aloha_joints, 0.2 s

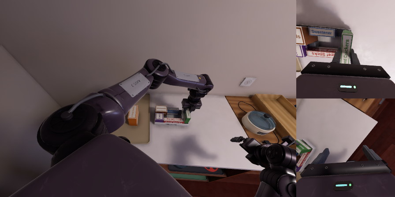R joints 9 -6 -5 108 -16 -91 27, 556 -127 198, 43 12 -90, -7 -98 -17, 110. L joints 85 19 -114 52 -66 7 -10, 622 207 109, 6 6 -100, 69 -72 0, 27. Torso joints 849. Base. Head 47 47. Camera 111 59 740, 46 50 -74, 73 -68 0
[1.488, 0.324, -1.987, 0.899, -1.156, 0.122, -0.174, 0.24, 0.164, -0.110, -0.079, 1.877, -0.283, -1.595, 0.467, 1.00, 0.849, 0.000, 0.000, 0.000, 0.824, 0.822]

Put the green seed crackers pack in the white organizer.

[1.475, 0.315, -1.990, 0.879, -1.147, 0.128, -0.181, 0.18, 0.163, -0.110, -0.079, 1.877, -0.283, -1.595, 0.467, 1.00, 0.849, 0.000, 0.000, 0.000, 0.823, 0.822]
